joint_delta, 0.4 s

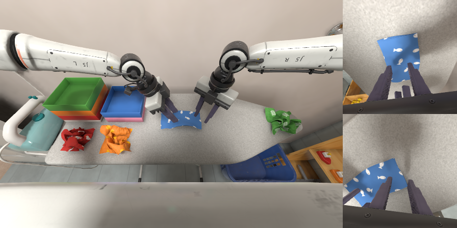R joints 104 39 -111 109 -79 71 -76, 418 -132 932, -4 10 -99, -62 -79 -6, 40. L joints 102 28 -114 105 -73 44 -23, 426 -14 933, 0 -47 -88, 100 0 0, 40. Torso joints 387. Base. Head 0 55. Camera 142 0 1345, 57 0 -82, 0 -100 0

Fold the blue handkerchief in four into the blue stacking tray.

R492473509487479521348508 L471515513494502467470507 B500500500 E500500
